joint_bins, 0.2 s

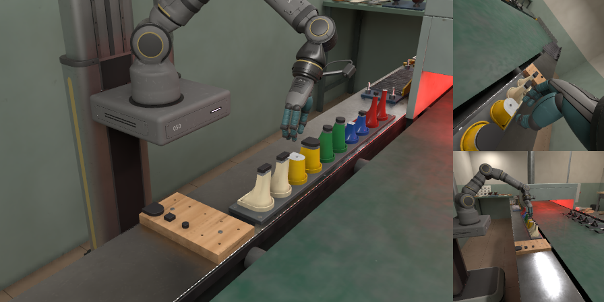R joints -41 39 -40 91 -14 62 101, 512 -20 874, -2 1 -100, 5 -100 -1, 26, tips 13 21 104, 20 59 105, 5 60 105. Torso joints 482. Base. Camera 966 -828 1277, -56 70 -44, 78 62 0

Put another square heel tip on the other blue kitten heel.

141 117 119 147 122 109 115 79 128 127 128 128 128 128 128 128 128 128 128 128 128
